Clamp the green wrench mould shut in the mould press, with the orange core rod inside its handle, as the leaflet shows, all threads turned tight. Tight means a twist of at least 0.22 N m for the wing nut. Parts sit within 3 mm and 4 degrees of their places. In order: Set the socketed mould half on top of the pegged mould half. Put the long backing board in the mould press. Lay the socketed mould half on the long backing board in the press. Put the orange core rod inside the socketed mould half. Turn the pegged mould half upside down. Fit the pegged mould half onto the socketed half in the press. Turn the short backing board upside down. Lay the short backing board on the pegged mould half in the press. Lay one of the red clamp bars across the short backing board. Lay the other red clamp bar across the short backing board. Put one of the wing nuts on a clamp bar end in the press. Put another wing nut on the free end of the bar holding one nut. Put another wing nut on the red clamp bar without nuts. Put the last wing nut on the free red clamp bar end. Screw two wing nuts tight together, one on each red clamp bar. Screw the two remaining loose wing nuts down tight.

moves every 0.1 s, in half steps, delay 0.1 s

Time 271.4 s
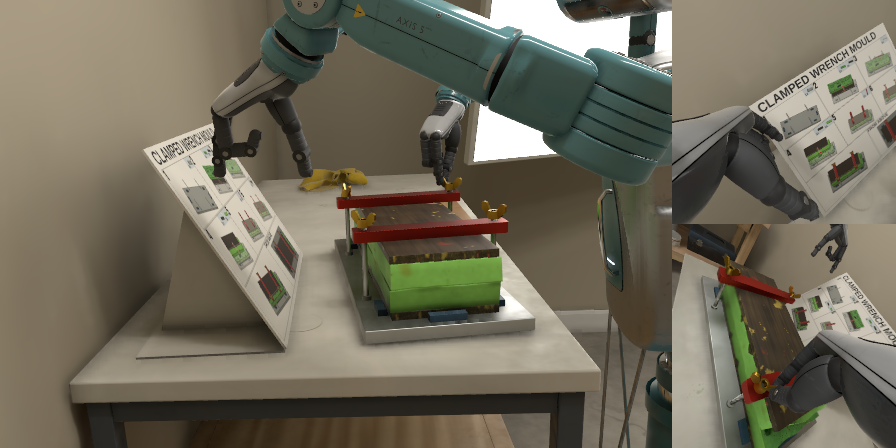C513 R545544516500600500426500433000t515539624i517552625m506545563e591507598 L475522422506594534598502479062t515505624i515401625m506457574e555508371

R503502505500536500500
R503502505500536500500
R503502505500530500500
R503502503502522501500t504515495i503486495
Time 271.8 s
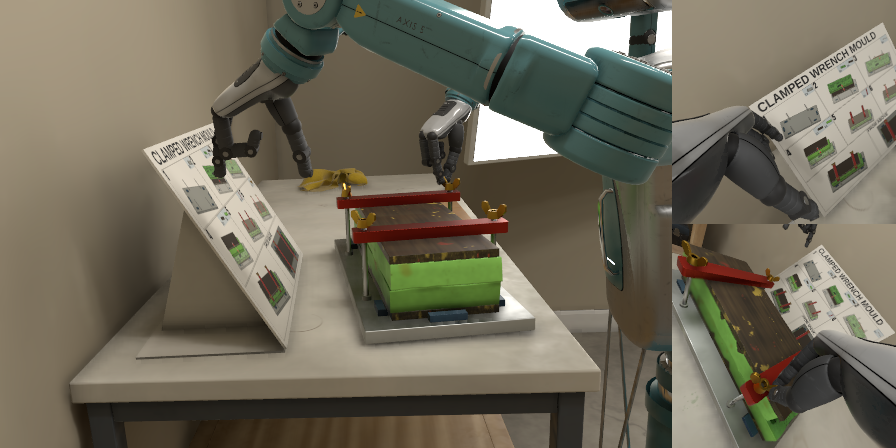C513 R546544516500600500411500455000t515539624i517551625m506545563e591504597 L475522422506594534598501479062t515505624i515401625m506457574e555508371

R501502502502512501500t501505498i501495498
Rt500499500i500501500
Rt500498500
Rt500498500i499502500
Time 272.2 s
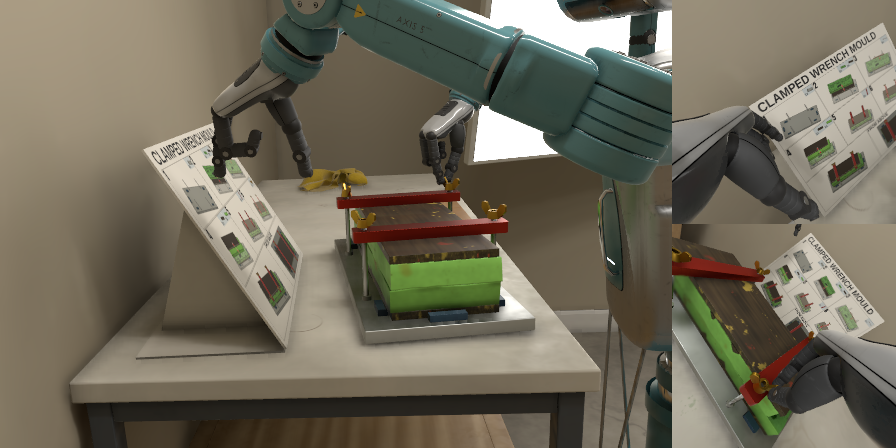C513 R546544517500600500408500462000t515537624i517553626m506545563e591503596 L475522422506594534598501479062t515505624i515401625m506457574e555508371

Rt500498500i499502500
Rt500495500i499507499m500500502
Rt500492500i498512499
Rt500494500i499511499m500499507
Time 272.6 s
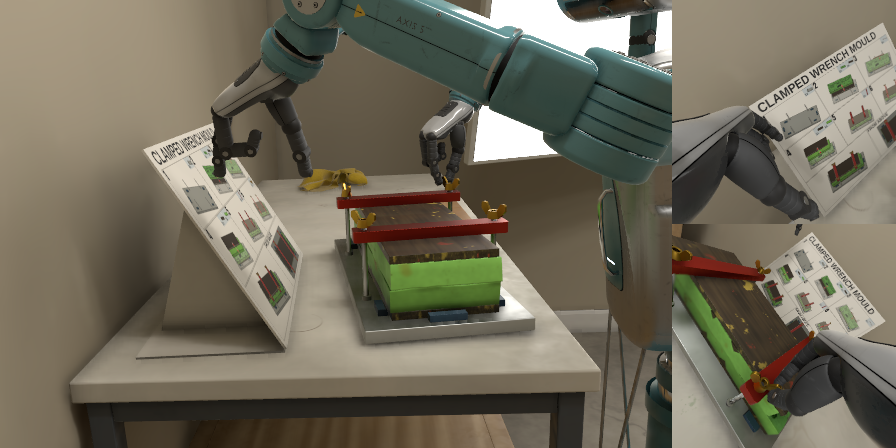C513 R546544517500600501408500462002t515534624i516557625m506545564e591503596 L475522422506594534598502479062t515505624i515401625m506457574e555508371

Ri499506500m500499504
R500494500m500499507
R500464500m500500505
R501438498m500500505e504460493
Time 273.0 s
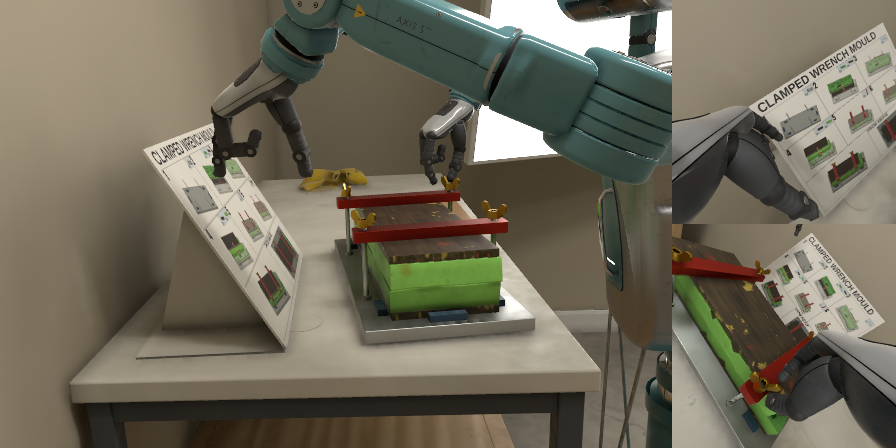C513 R546543517500600501408500461010t515529624i515566625m506543570e591503596 L475522422506594534598501479062t515505624i515401625m506457574e555508371

R501454498
R500484500
hold
R500500500
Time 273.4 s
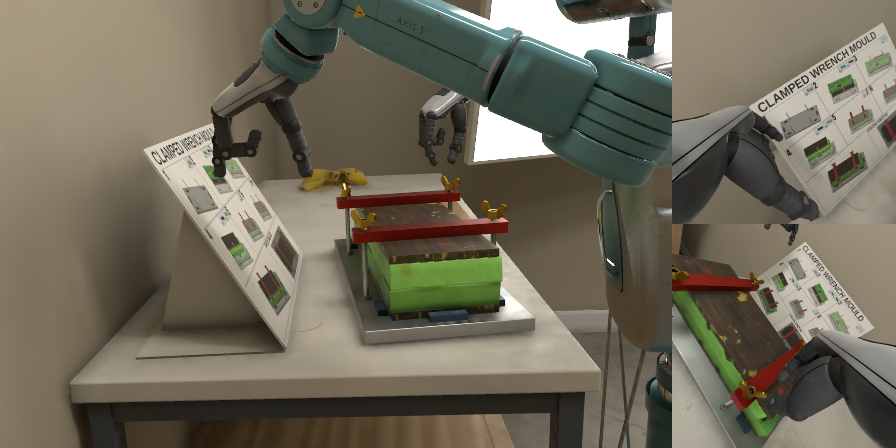C513 R546535517500600500408500461011t515529624i515566625m506543574e591497595 L475522422506594534598501479062t515505624i515401625m506457574e555508371

R500498500t500496500i500503500 L501500502t500497500i500504500
R498494508t500490500i500509500 L512496516498504501500t500491500i500509500
R497488518500502500500t500491500 L525492535495508503500t500488500i500512500
R496484534 L543494559493514504500t500488500i500512500
R492484548 L556498576490520505500t500488500i500512500
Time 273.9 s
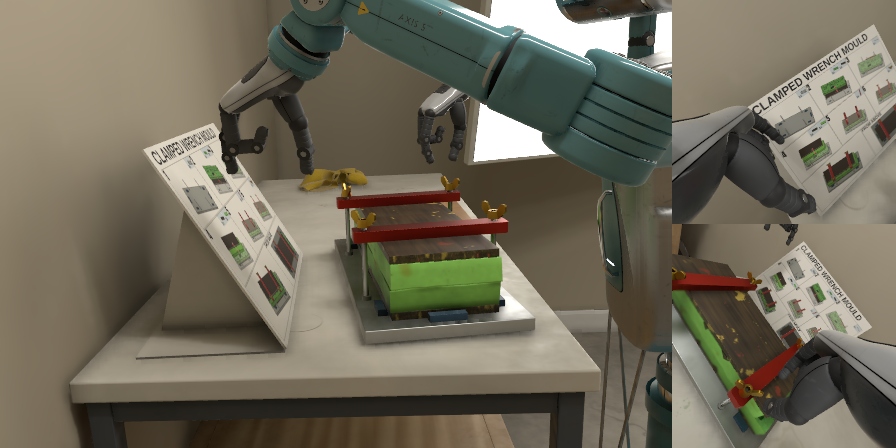C513 R545534519500600500407500462021t515522624i515572625m506543574e592497596 L478521426506595532597502477050t515498625i515409625m506457574e555508371

R490486553500502500500 L562502584488522505500t500488500i500512500
R492486554 L563502586488520505500t500490500i500505500
R492486554 L563502586488520505500t500498500i500505500e480484519
R490486553500502500500 L563500586488522505500t500498500e479482521
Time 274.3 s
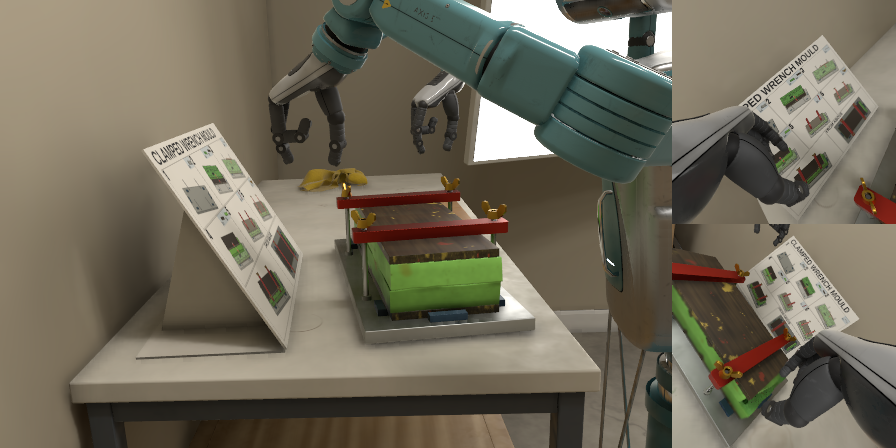C513 R544530529500600500407500463025t515520624i515574625m506543574e599499602 L491521443506597523593504462030t515484625i515423625m506457574e553507373

R490484553 L563502586488522505500t500502500i500501500e472478529
R490486553 L561502586488522505500t500499500i500501500m500500499
R490486553500502500500 L561502586488522505500t500498500i500501500m500500501
R492486554 L564502585488520505500t500499500m500500499
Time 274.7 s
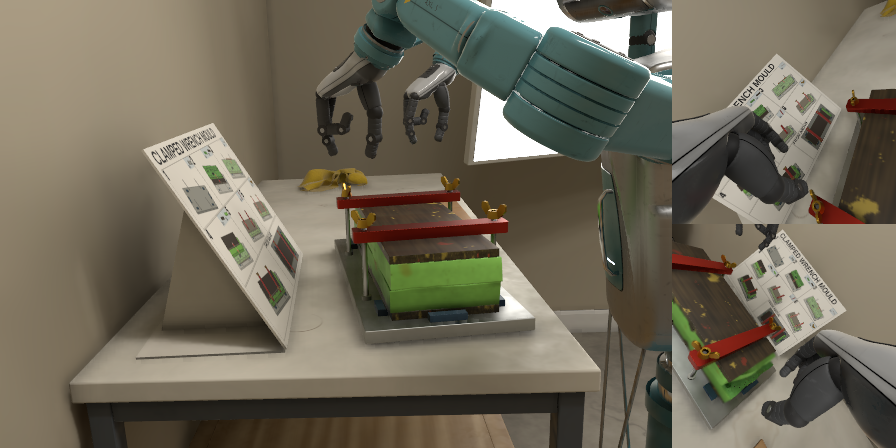C513 R542527541500600500407500464025t515519624i515575625m506543574e605500607 L504522461504599513585503448029t515484625i515424625m506457574e547503379

R492486554500502500500 L564500585490520505500t500499500i500502500
R490486551 L562500584490520505500t500498500m500499500e464468564
R490488545 L552502570491518503500i500501500m500500501e474470559
R494490534502502501500 L540502554493514502500i500499500e481476549
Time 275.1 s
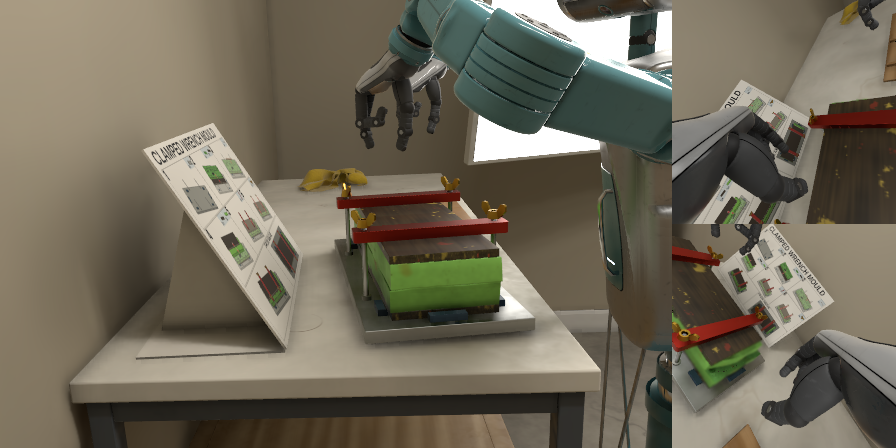C513 R540524553500600500406500465025t515519624i515575625m506543574e610501610 L518522479501600503576501435026t515482625i515426625m506456573e539497392

R497496518 L522502530496508501500i500499500
R498498506
R500498500500500500500
hold
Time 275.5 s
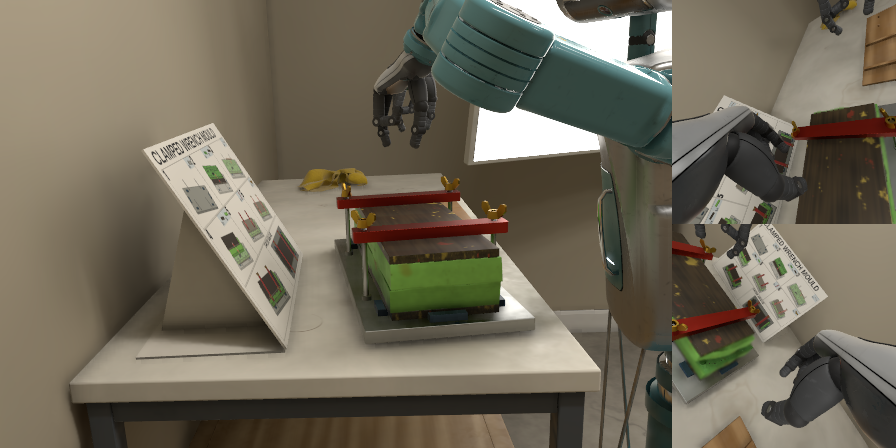C513 R539523557500600500406500466025t515519624i515575625m506543574e612501611 L523522486500600499572499430025t515481625i515425625m506457574e536494399

B499500501
B492503510
B479508526
B465514543
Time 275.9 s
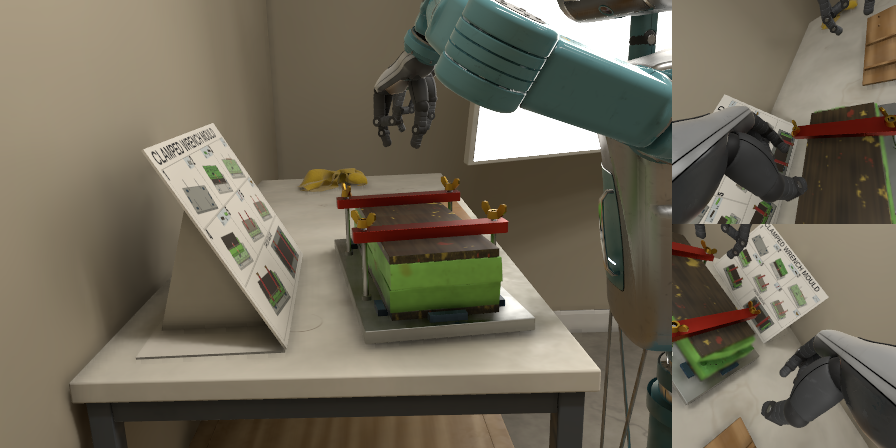C513 R539523556500600500406500465025t515519624i515575625m506543574e611501609 L524522485500600499573499431025t515481625i515425625m506457574e538494397

B455518555
B450519560
R502500501 B451519559
B458516551
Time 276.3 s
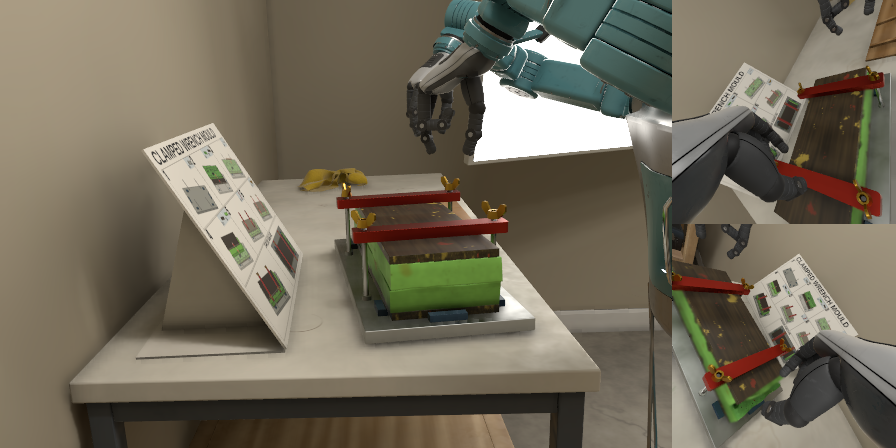C513 R543523524500600500413500450025t515519624i515575625m506543574e606501589 L540522451500600500582500443025t515481625i515425625m506457574e568494368

B470512538
L496502505500500500500 B484506521
hold
hold
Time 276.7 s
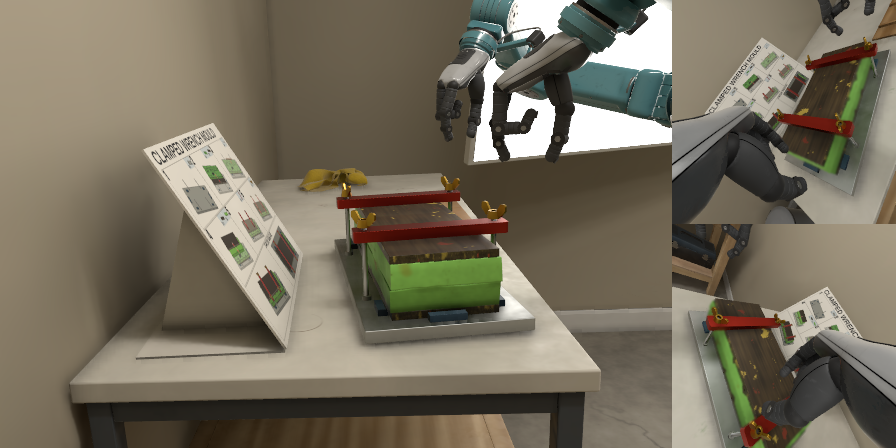C513 R551522501500600501420500440025t515519624i515575625m506543574e605501573 L556522428500600500589500454025t515481625i515425625m506457574e593494348

hold
hold
hold
hold
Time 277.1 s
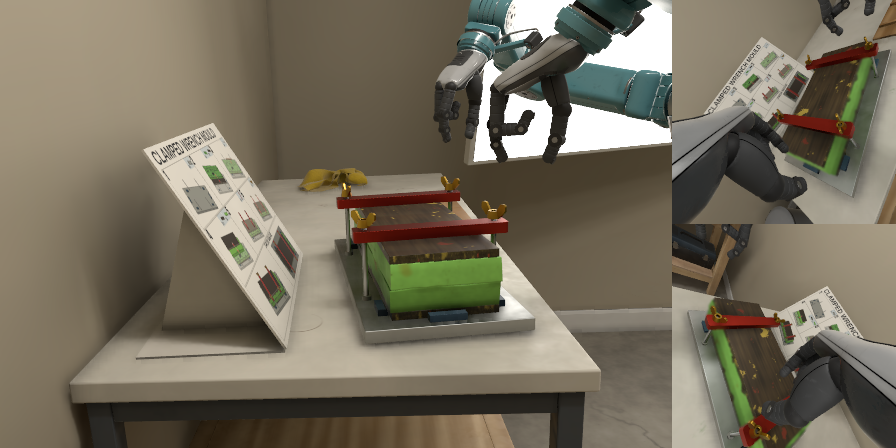C513 R550523502500600500420500440025t515519624i515575625m506543574e605501574 L555522429500600500589500454025t515481625i515425625m506457574e593494349

L500500500
hold
hold
hold
R501520525 L501520525
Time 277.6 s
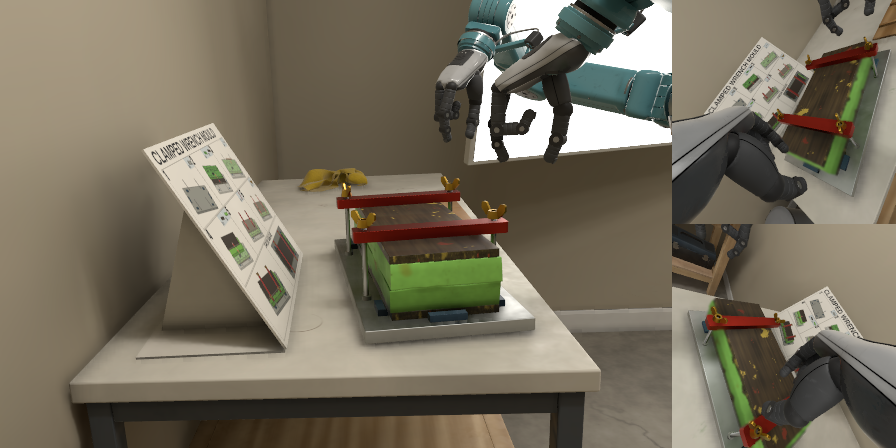C513 R550523502500600500420500440025t515519624i515575625m506543574e605501574 L555522429500600500589500454025t515481625i515425625m506457574e593494349

R501538551 L503540551
R501548563 L503548564
R502546561 L504546562
R503546559 L503548557500500500500
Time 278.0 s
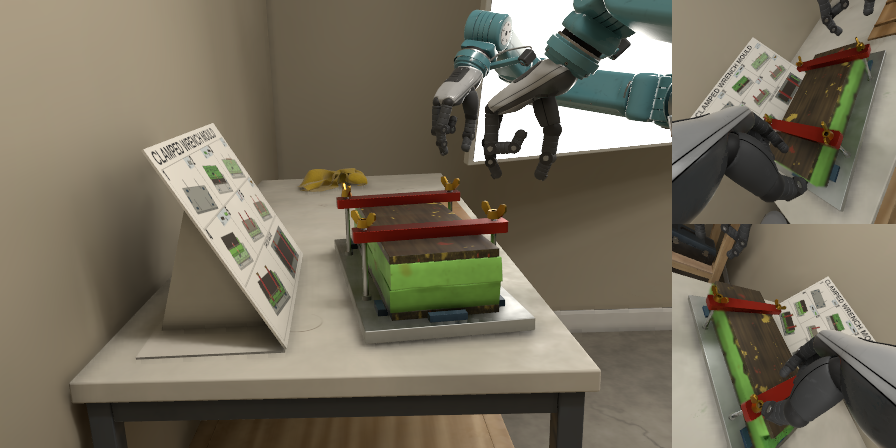C513 R550531512500600500420500440025t515519624i515575625m506543574e610506579 L556530440500600500589500454025t515481625i515425625m506457574e588495355

R503544557 L502544555
R501528536 L501528536
hold
L501500498500500500500
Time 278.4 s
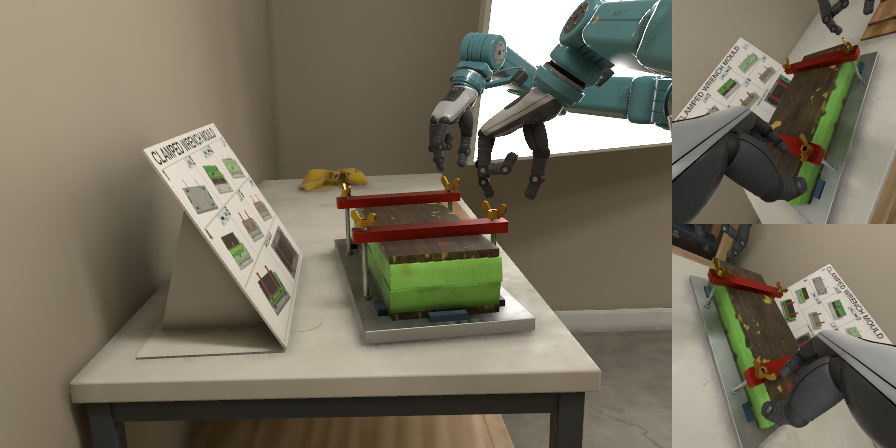C513 R551538521500600500420500440025t515519624i515575625m506543574e618511585 L556538449500600499589500454025t515481625i515425625m506457574e581497364

hold
R499502498 L499502502
R496508480 L491514508e496502505
R493518460500502500500 L486526510e493508508
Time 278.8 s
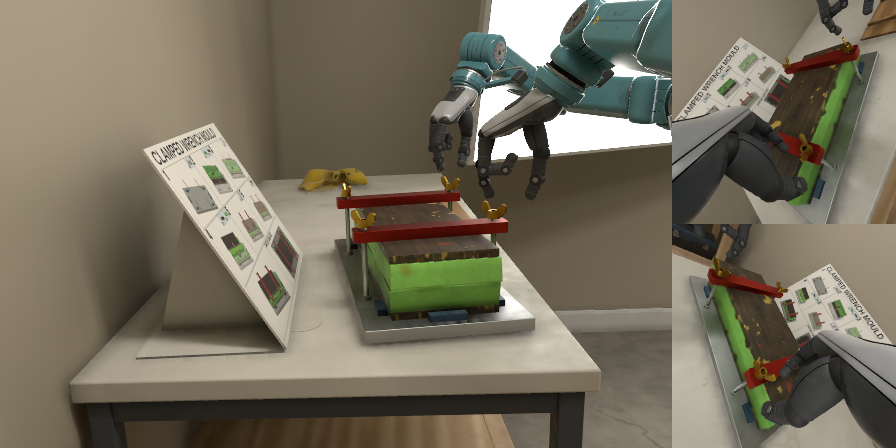C513 R550538521500600500420500440025t515519624i515575625m506543574e618511585 L556538449500600499589500454025t515481625i515425625m506457574e581497364

R495530469 L489532509e492516506
R497536489 L496530505e495514503
R496524505 L497518510
R495506515 L495506517
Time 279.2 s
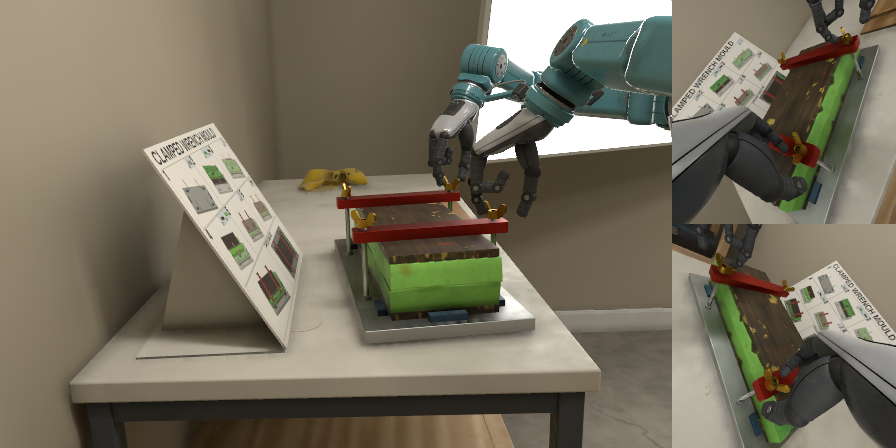C513 R549544516500600501419500441025t515519624i515575625m506543574e615513583 L554544451500600499589499454025t515481625i515425625m506457574e580499366

R500502527 L499502525
R506500533 L507500531
R518500529 L521500527
R530500518 L530500518
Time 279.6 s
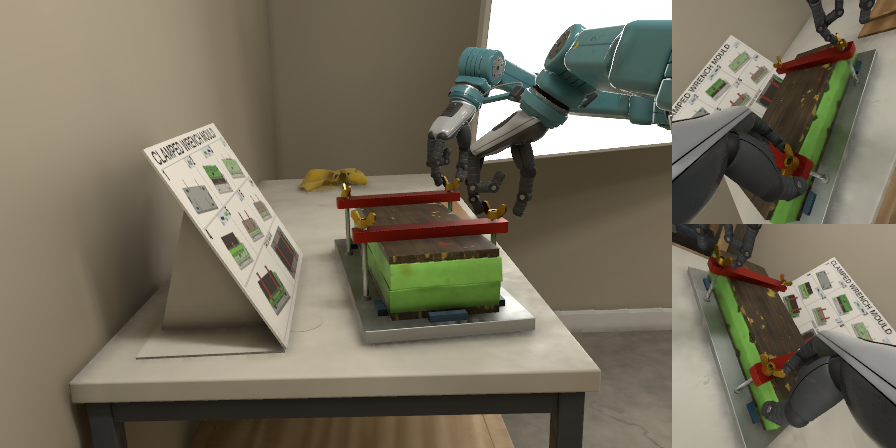C513 R550545521500600500419500441025t515519624i515576625m506543574e618513585 L555545456500600499589499454025t515481625i515425625m506457574e578499371

R536500505i500497500 L536500505i500501500
R537500495 L537498495
R531500480i501495500 L531498480
R522500469 L522500469i501504500
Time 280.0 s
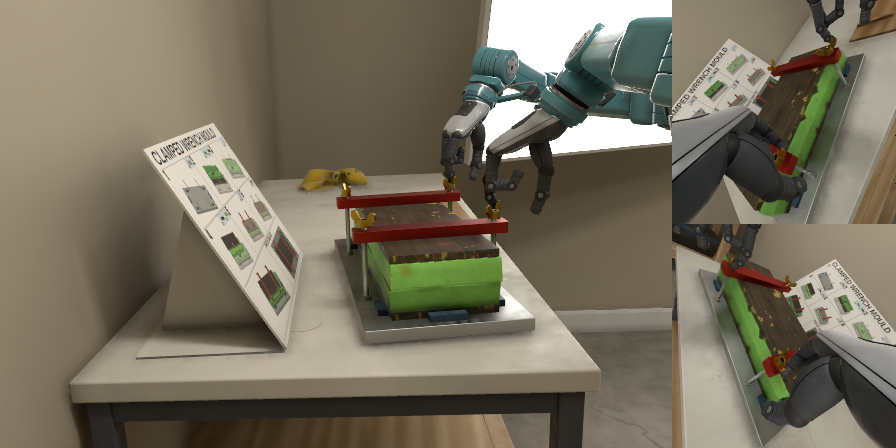C513 R557545522499600500419500441026t515519624i514577625m506543574e624513587 L562545457500600499589500454026t515481625i515423626m506457574e577498372

R508500461i501495500e480492492 L507500463i501505500
R496500459i501497500 L495500463i501506499e516502461
R481502465i501499500 L478502468i500505499e514504467
R470504476 L468502475500500500500i499503499e511506476
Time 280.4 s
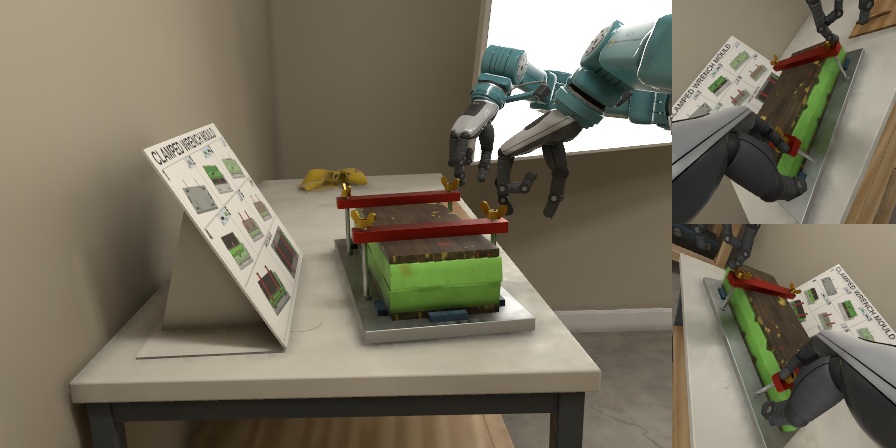C513 R558544514499600500419500441023t515519624i515570625m506543574e621512586 L563544450500600500588500453024t515481625i516427625m506457574e580499365

R464504489i500503500 L462502488e505504491
R461502503i500504500 L460504502i498499500
R465500519i500505500 L465504519i499497501
R474500530i499505500 L474504530i499496501
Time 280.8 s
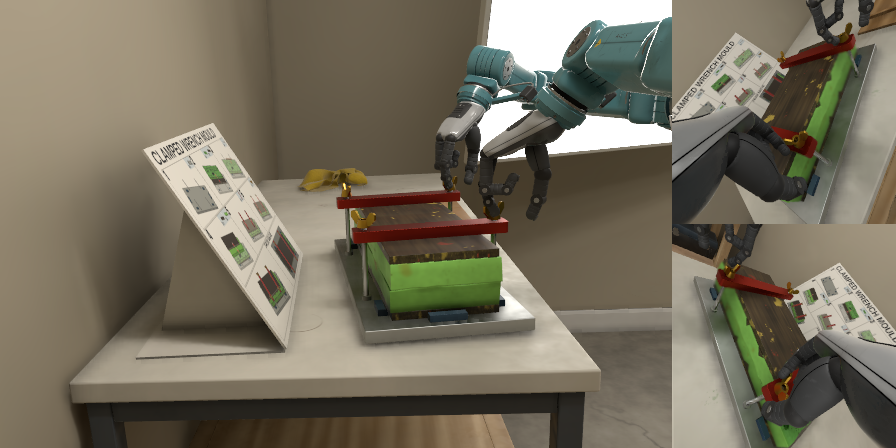C513 R551545513500600500419500441023t515519624i516571625m506543574e615512583 L556544448500600500588500453022t515481625i515431624m506457574e581500363

R489500536i499505501 L489502536i499495501
R503500539 L503500539i499495500
R517500534 L517500532
R528500525i499498500 L528500525i500497500
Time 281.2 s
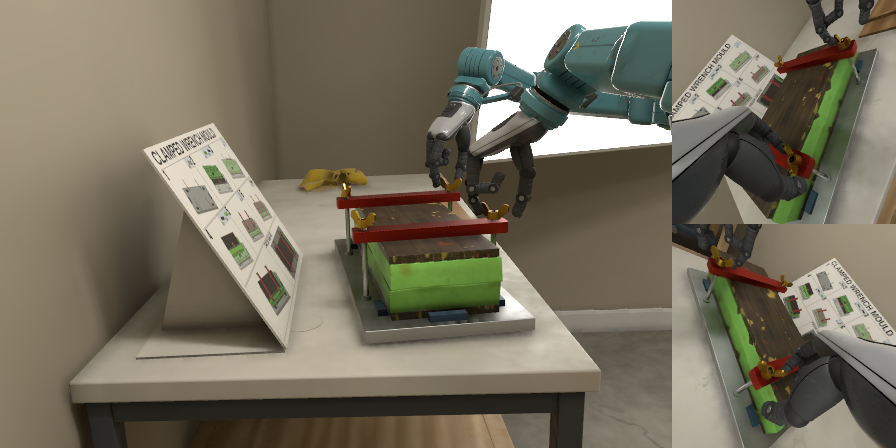C513 R549545520500600500419500441027t515519624i515578626m506543574e617513584 L554545455500600499589500454025t515480625i514426625m506457574e578500370

R536500511 L536500513
R538500499i500495499 L538500499i501500500
R534500483i500494499 L534500483
R525500472i501494499 L525500472i502504500
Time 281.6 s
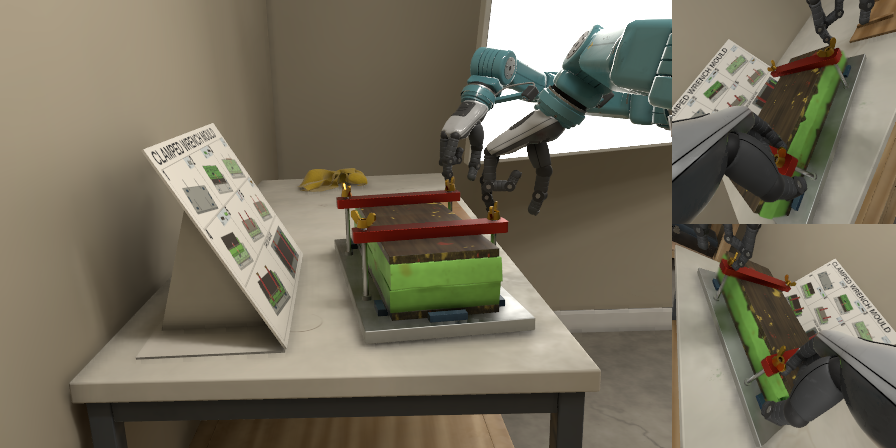C513 R556545522499600500419500441026t515519624i514578626m506543574e624513587 L561545457500600500589500454027t515480625i514421625m506457574e577499372

R513500464i501495500 L512500466e515496465
R502500459i502495500 L499500462i501506500
R487502460 L484500464i500507500
R475502467i501500500 L473500471i500506499
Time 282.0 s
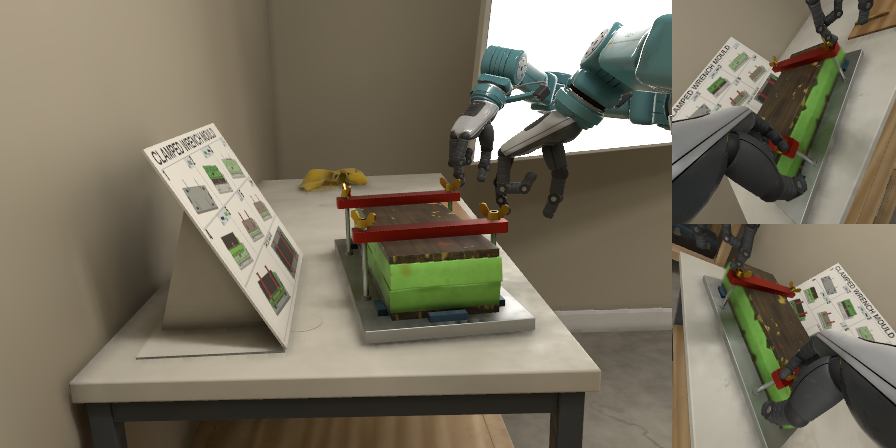C513 R558544515499600500419500441023t515519624i515571625m506543574e622513586 L563545450500600500588500453026t515481625i517424626m506457574e580499366

R465504483 L464502483i499504499
R461502498i500504500 L459502496
R464502514i500505501m500500501e491496495 L461504511i498498500
R470500524i499506501 L470504524
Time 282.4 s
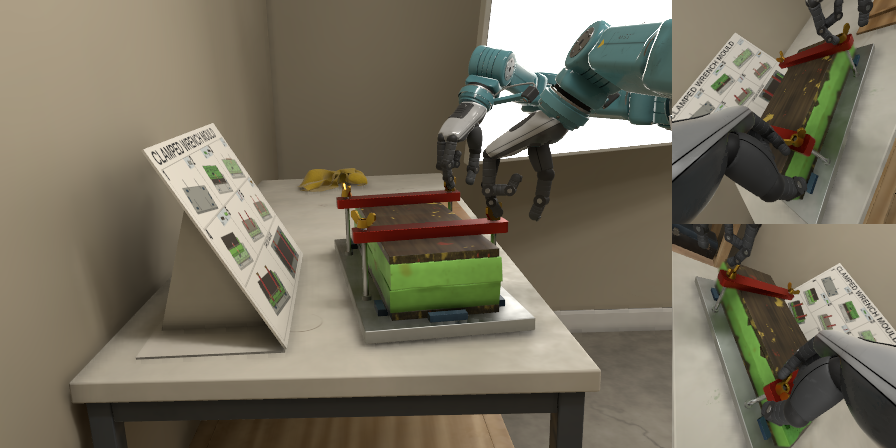C513 R552545513500600500419500441023t515519624i516570625m506543574e615513583 L556544448500600500588500453022t515481625i516432624m506457574e581500362

R483500535 L483502535i499495501
R496500539i499504500 L496500539i499495501
R512500535 L512500537i499495501
R525500529 L522500530i500496501
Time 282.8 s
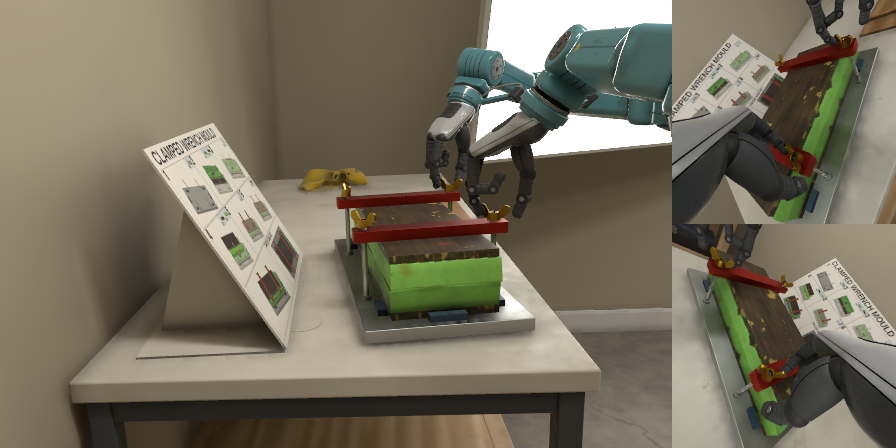C513 R549545520500600500419500441026t515519624i515578626m506543574e617513584 L554545455500600500589500454024t515480625i515427625m506457574e578500369

R533500516i499497500 L533500516i500497500e497488516
R536500505 L539500504e502488501
R536500490i500494499 L536500490e505494491
R530502478i500493499 L530500478i501503500e508500480
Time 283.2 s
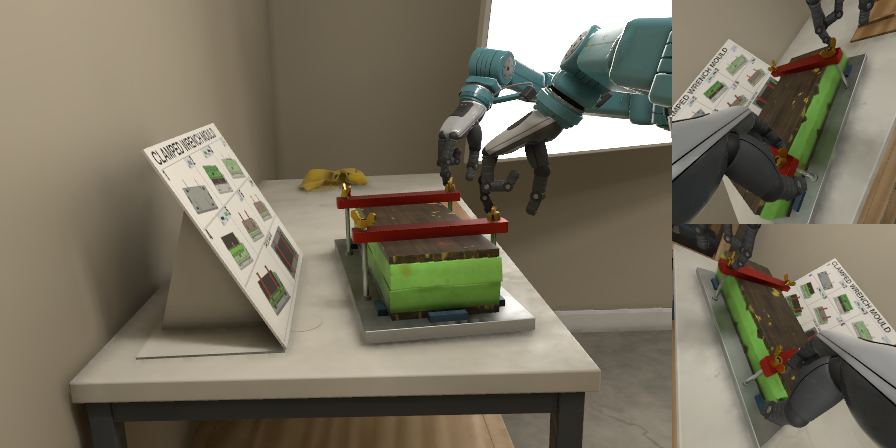C513 R556545522499600500419500441027t515519624i514579626m506543574e623513587 L561545457500600500589500454027t515480625i514421626m506457574e577498372

R519500466i501493499 L518500468i502505500e513498471
R508500461i501494500 L505500462i501507500
R493500460i502495500 L491500462i501508499
R479502466 L476500468i500507499
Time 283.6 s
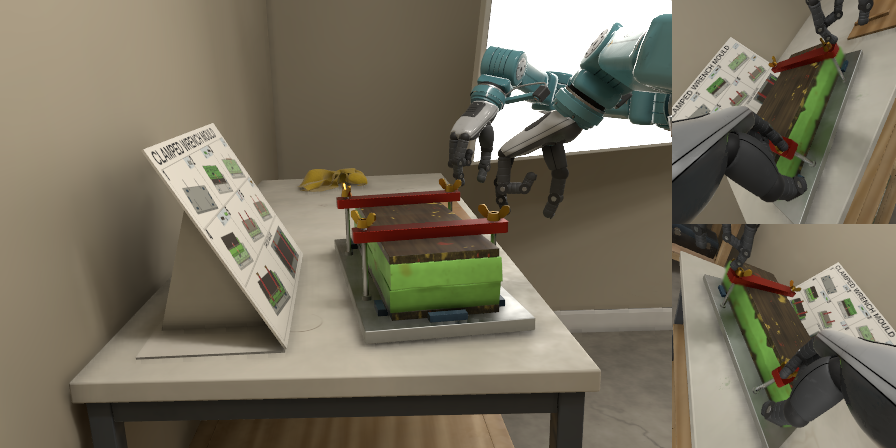C513 R559545516499600500419500442023t515519624i514571625m506543574e622513587 L564545451500600500588500453026t515481625i516423626m506457574e579498367

R469502480i501502501 L467502479
R464502493i500504501 L463502493i499501500
R472502504i500505501 L468502503i499498500
R481502509i499506500 L477504508i498496500
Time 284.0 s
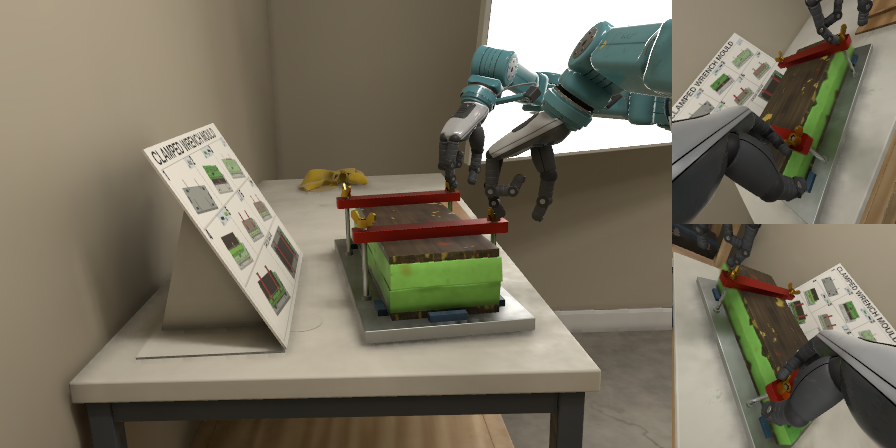C513 R553545513500600500419500441022t515519624i516570625m506543574e616513583 L558545448500600500588500453022t515481625i516431625m506457574e581500362

R489500507 L488504507
Ri499505500 Li499494501
R498500501i499504500 Li499494501
Ri499504500 Li499494501
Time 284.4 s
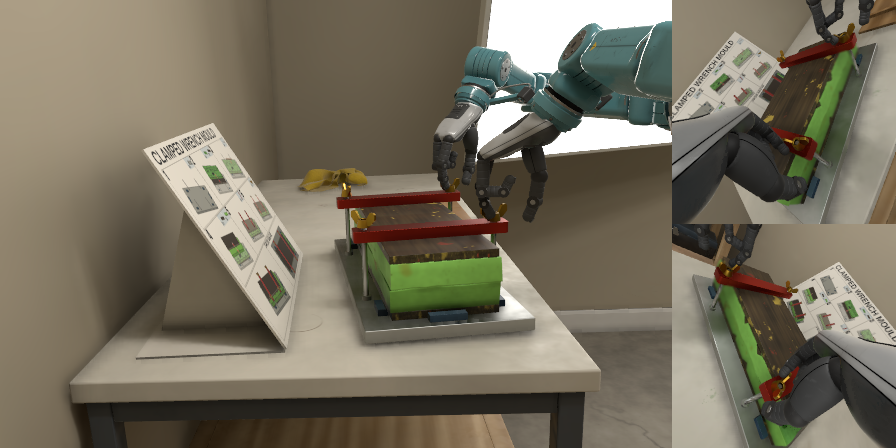C513 R551545514500600500419500441024t515519624i516574625m506543574e615513583 L556545449500600500588500453023t515480625i515429625m506457574e580501364

hold
R497500503 L497500503i500495500
R493500508 L493500508
R491500514i499501501 L491500516
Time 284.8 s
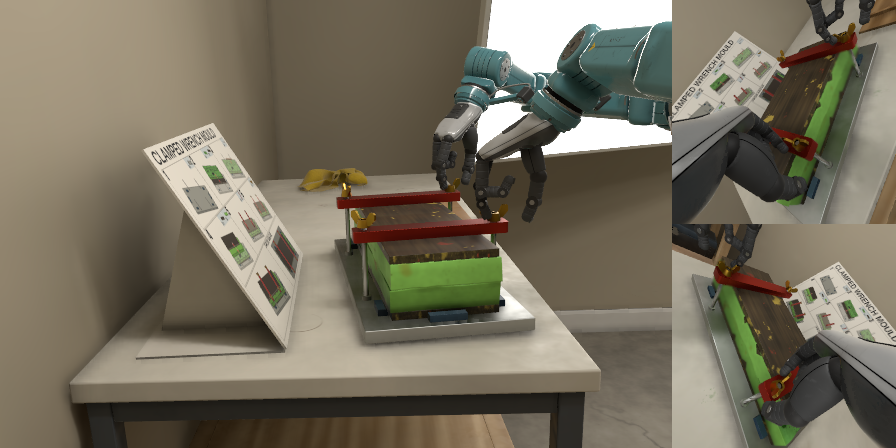C513 R551545514500600500419500441025t515519624i515576625m506543574e615513583 L555545449500600500589500454025t515480625i514425625m506457574e580501364

R492502519 L492500519i500498500
R496502520 L497500518
R499500516i499498500 L499500516i501500500
R502500513 L502500513
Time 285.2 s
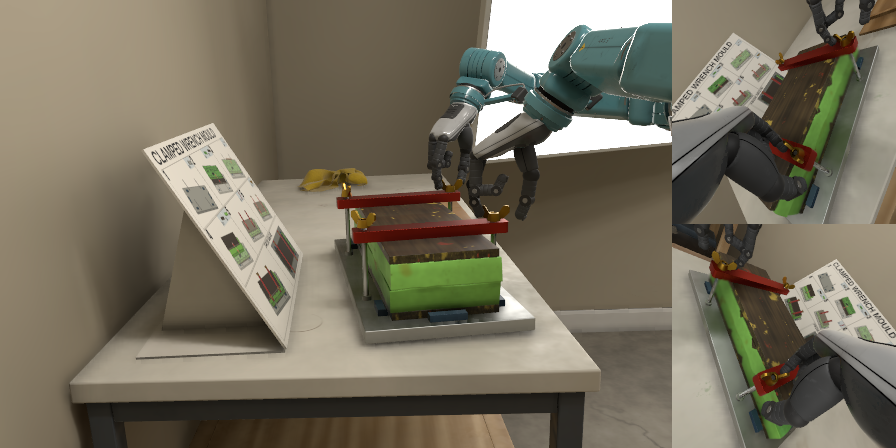C513 R549545517500600500419500441026t515519624i515578626m506543574e616513584 L554545452500600500589500454026t515480625i514424625m506457574e579500367

Ri499496499
L501500504i501501501
Ri500496499
Ri500496499
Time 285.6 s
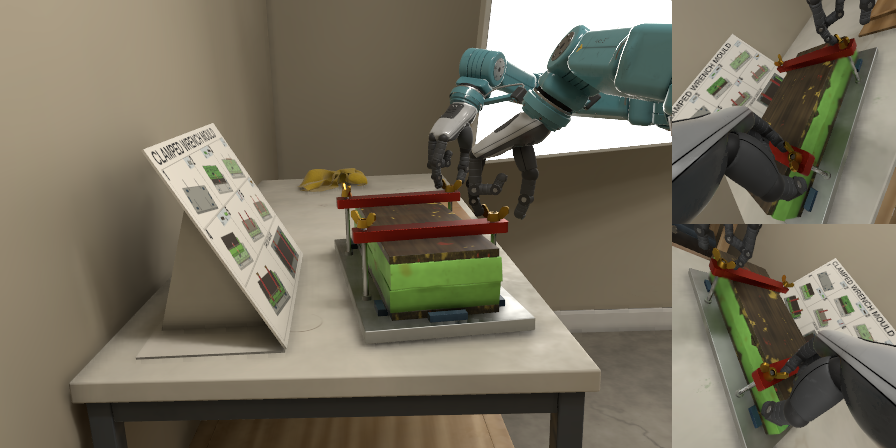C513 R550545519500600500419500441026t515519624i514576626m506543574e617514584 L554545454500600500589500454025t515480625i515424626m506457574e578500369

L502500501i500501500
R501500504i500496499 L503500503
R505500512i501496500 L505500510
R510498516i501496500 L508500515
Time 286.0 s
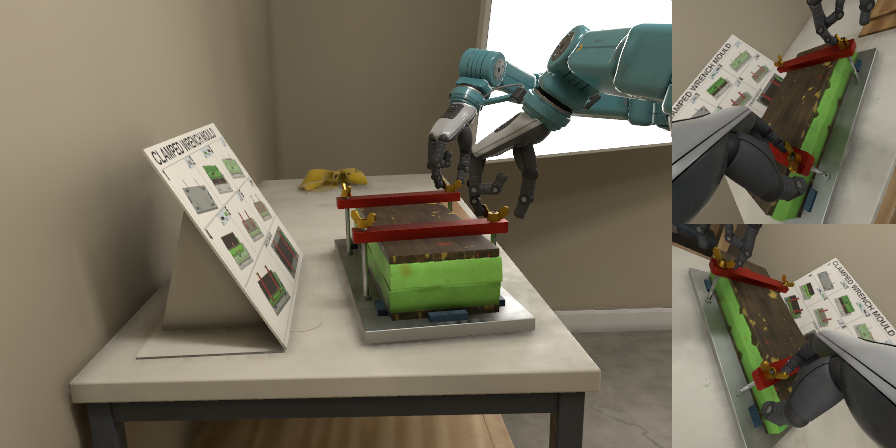C513 R550545519500600500419500441025t515519624i514575625m506543574e617514584 L554545454500600500589500454025t515480625i515424626m506457574e578500369

R512498514i501496500 L512500514i501502499
R514500510 L515500511
R515500507i500494499 L517500507
R513500504 L513500504i501503500
